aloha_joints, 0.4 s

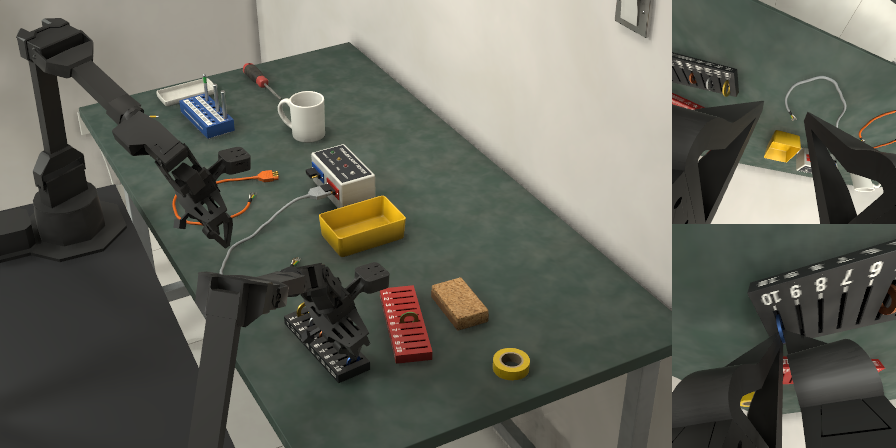R joints 50 35 87 -20 44 54, 434 -92 39, 35 5 -94, -16 99 0, 2. L joints 63 4 110 -22 61 82, 289 167 163, 35 5 -94, -15 99 0, 40. Camera -90 -1452 1292, 29 78 -56, 93 -37 -4
[1.102, 0.063, 1.928, -0.388, 1.071, 1.423, 0.61, 0.880, 0.617, 1.516, -0.344, 0.764, 0.939, 0.04]

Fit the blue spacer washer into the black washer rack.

[1.102, 0.062, 1.928, -0.388, 1.071, 1.423, 0.61, 0.877, 0.591, 1.492, -0.315, 0.814, 0.897, 0.00]
